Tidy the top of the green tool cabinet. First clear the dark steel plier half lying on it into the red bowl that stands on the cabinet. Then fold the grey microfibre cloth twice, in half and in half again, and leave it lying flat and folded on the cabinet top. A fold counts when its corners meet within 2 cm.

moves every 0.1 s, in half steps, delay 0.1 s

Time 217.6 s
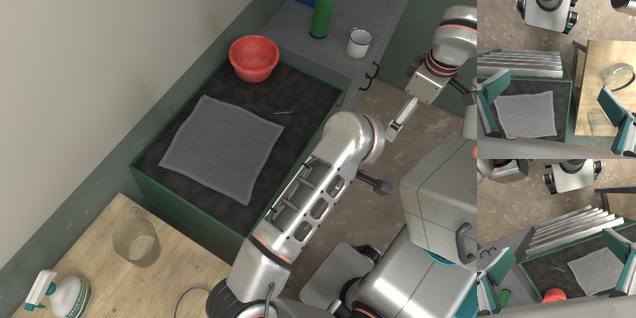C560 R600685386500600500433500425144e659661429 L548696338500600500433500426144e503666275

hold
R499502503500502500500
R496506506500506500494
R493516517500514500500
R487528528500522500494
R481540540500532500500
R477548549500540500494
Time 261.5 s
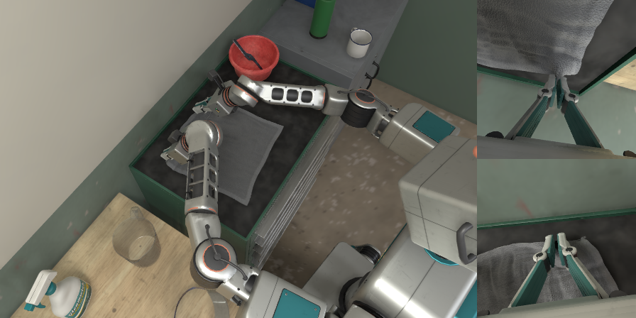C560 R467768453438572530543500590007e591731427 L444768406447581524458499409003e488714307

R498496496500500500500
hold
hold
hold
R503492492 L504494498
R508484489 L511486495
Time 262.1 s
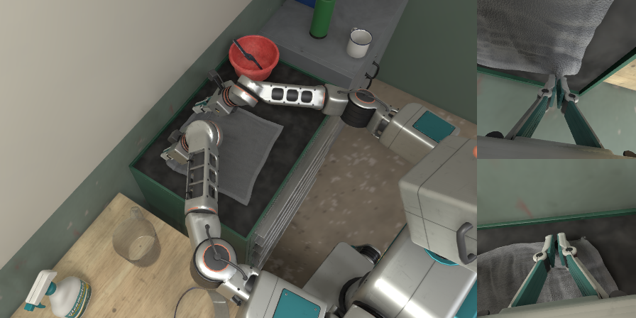C560 R467768453438572530543500590007e591731427 L444768406447581524458499409003e488714307

R521468483499498503500 L524470491501500502500
R534450477 L537456485504500503500
R555438476502498504495 L556440478
R569430467503498505500 L572430470503500505500
R585428460503500505500 L586430461503498505500
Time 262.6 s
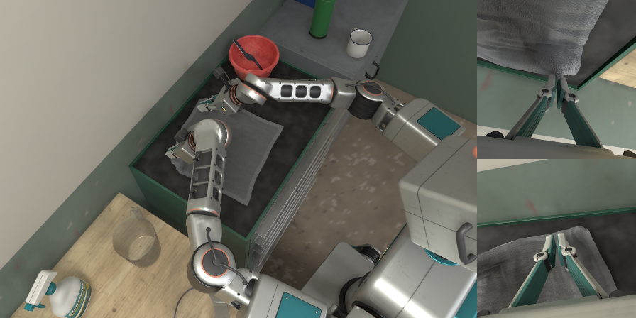C560 R473760449436571530542500591003e596729433 L451760404446580526457500410003e487710303

R596434454503500505500 L596436454503498505500
R605452450503500505500 L604454448503498505500
R588472461503498505500 L584472458
R555488476 L553488472499500503500
R523496489 Le499496494
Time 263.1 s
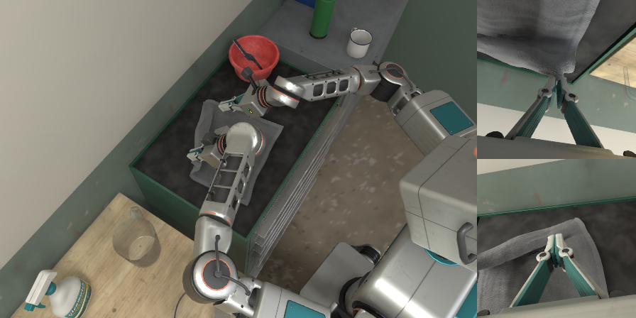C560 R491749440432567531542500591000e612724446 L469750396442576528458501409003e487699296

hold
hold
hold
L501498497500500500500
R499502498 L499500498
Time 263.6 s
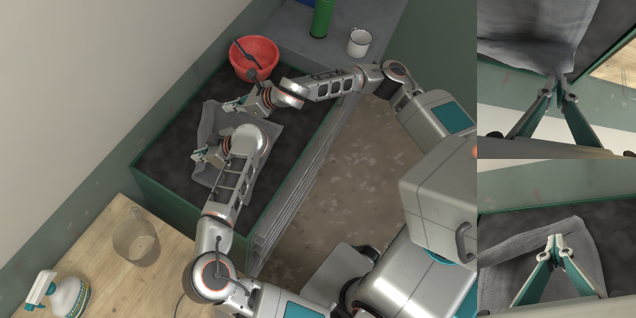C560 R493749440432567531541500591000e615724447 L471749395442576528458501409003e487698295

R499502498
hold
hold
R501500497500500500510 L506500490
R499500498500500500520 L517500485498498501500
L538500473499498503500
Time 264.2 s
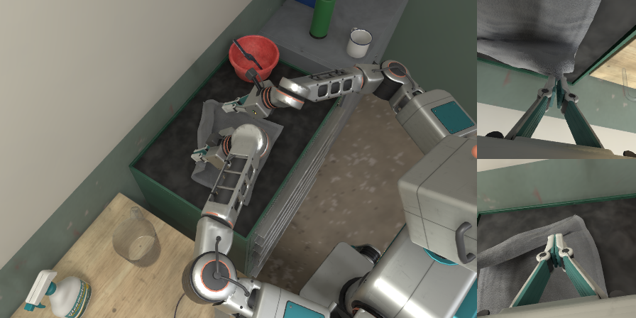C560 R493749439432567531541500591000e614724447 L471750395442576528457501410003e487699295

R502498499500500500523 L560502463500498504500
L581506451499498507500
L592510443499496507500
L598522440498496505500
L594536442498496505500
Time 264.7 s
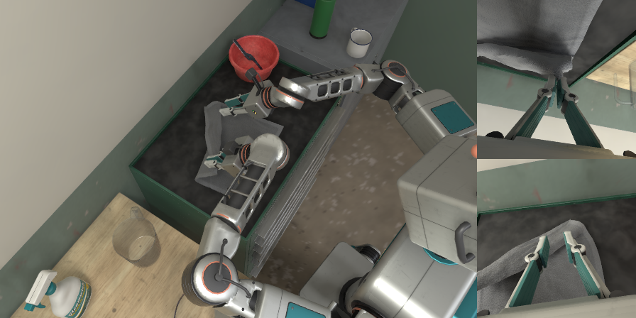C560 R493750440432567531541500591028e615724447 L483751390439573529458501409003e488695294

L584552449
L572564455497498504500e516494528
L554564465e515494526
L541558474498498501500e517492527
L526544481e515494522
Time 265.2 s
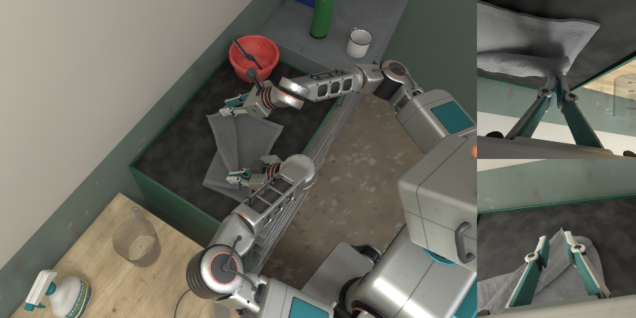C560 R493750440432567531541500591028e615724447 L499761381436571529459500409003e491693298

L517530485e514490515
L510518489
hold
hold
hold
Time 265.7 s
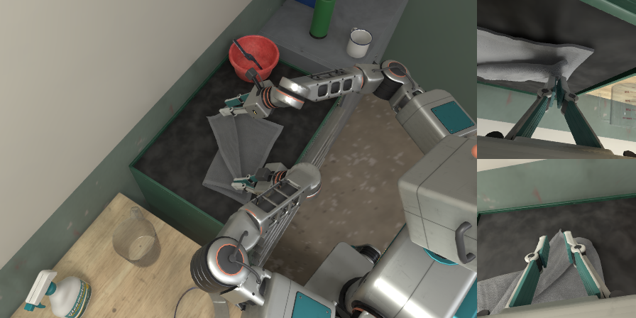C560 R493750440432567531541500591028e615724447 L502767380435570530459501409003e493692300

hold
hold
hold
R500496496
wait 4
R499500498500496500500
R496502497498492496500
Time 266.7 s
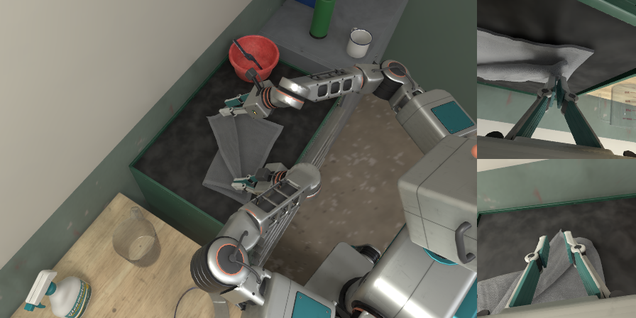C560 R493749439432567531541500591028e614724447 L502767380435570530459501409003e493692300

R491510500497486493500
R485514501496478486500
R478522500495470480500
R476524500494464478500
R473526499495460476500
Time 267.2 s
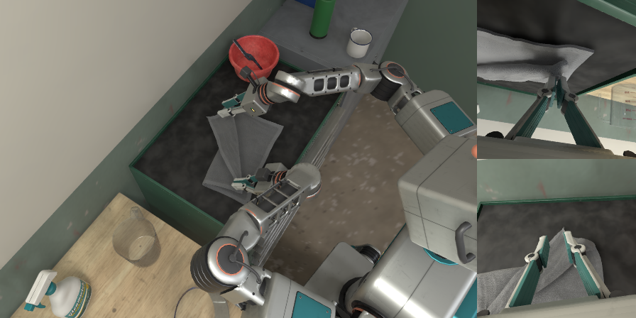C560 R490752440434572522531500595028e613724446 L502767380435570530459501409003e493692300

R474524501495458476500
R471524500497458475500
R472526502498460477500
R474526501500462478500
R476524500501466479500
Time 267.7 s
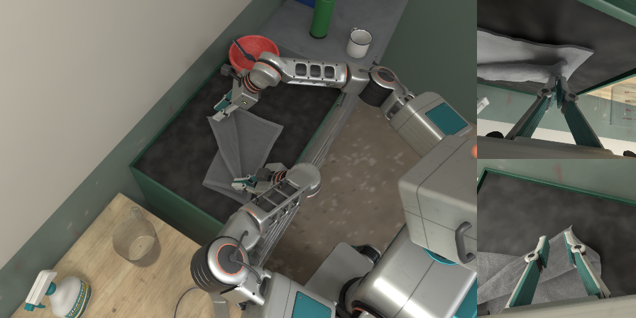C560 R485757440445584502503500600028e603722439 L502767380435570530459501409003e493692300

R482518500502474486500
R487512500502482490500
R494506501502490495500
hold
hold
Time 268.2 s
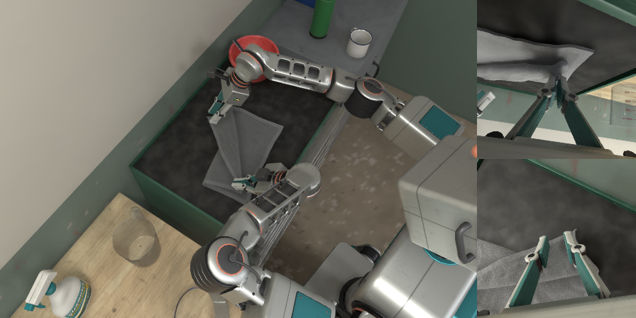C560 R481761441454589493485500599028e592719426 L502767380435570530459501409003e493692300

hold
hold
R499508498
R496520495
R491538495
R488552494
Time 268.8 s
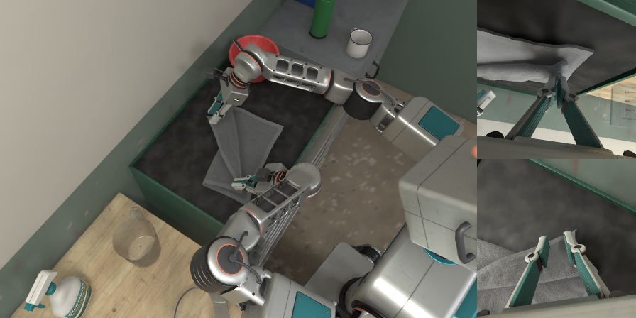C560 R480762441455589493485500599028e591719425 L502767380435570530459501409003e493692300

R489554496
R494546496
R496532497
R498522496
R500512496500500500497
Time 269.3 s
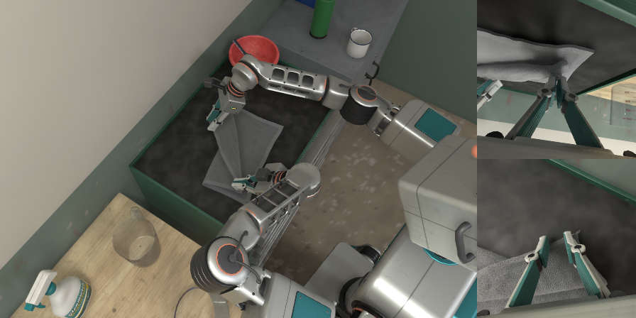C560 R479772440455589493485500599028e590724425 L502767380435570530459501409003e493692300

R501508493500500500490
R501506493
R500506491500500500490
R500506491500500500490
R502506490
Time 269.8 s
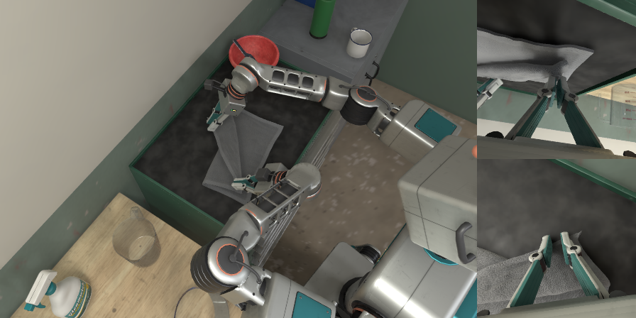C560 R479773440455589493485500599017e590725425 L502767380435570530459501409003e493692300

R502506490500500500497
R502506490
hold
hold
hold
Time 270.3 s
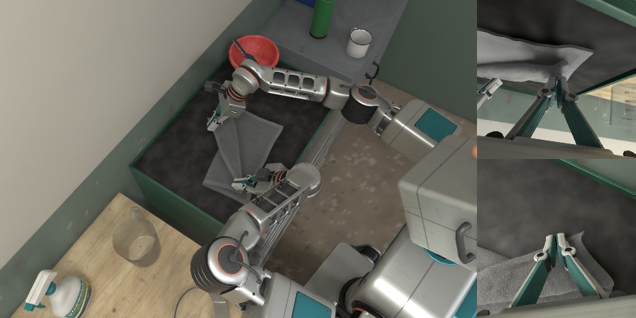C560 R479773438454589493485500599005e591726426 L502767380435570530459501409003e493692300

R500504496499500498495
hold
hold
hold
hold
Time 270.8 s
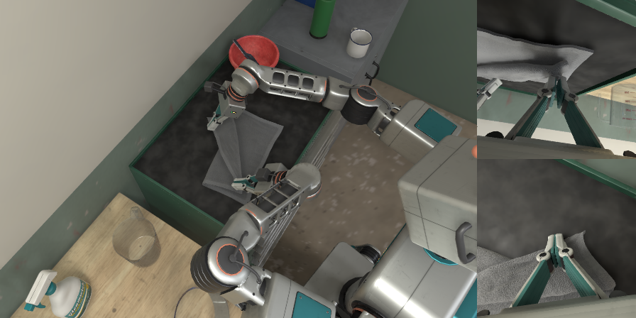C560 R479774438455589493485500599000e590726426 L502767380435570530459501409003e493692300

hold
hold
R501504497
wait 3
R502498499501500502500
R504492498
R506484499500504504500
R508474498499508507510
